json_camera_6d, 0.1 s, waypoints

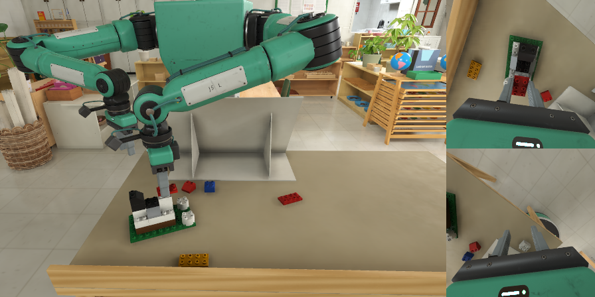R -306 0 820, 2 89 45, -72 -31 62, 46. L -146 95 631, 1 89 45, -35 -42 84, 31. Base. Camera 1211, -1 -89 -45
{"right": {"position": [-0.306, 0.000, 0.820], "rotation": [-0.695, 0.337, -0.635, -0.719, -0.306, 0.625], "gripper": 0.046}, "left": {"position": [-0.146, 0.095, 0.631], "rotation": [-0.937, 0.163, -0.309, -0.349, -0.416, 0.840], "gripper": 0.031}, "base": [0.000, 0.000, 0.000]}

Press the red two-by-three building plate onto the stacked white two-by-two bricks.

{"right": {"position": [-0.305, 0.000, 0.820], "rotation": [-0.689, 0.339, -0.641, -0.725, -0.303, 0.619], "gripper": 0.046}, "left": {"position": [-0.146, 0.102, 0.635], "rotation": [-0.937, 0.163, -0.309, -0.349, -0.415, 0.840], "gripper": 0.017}, "base": [0.000, 0.000, 0.000]}
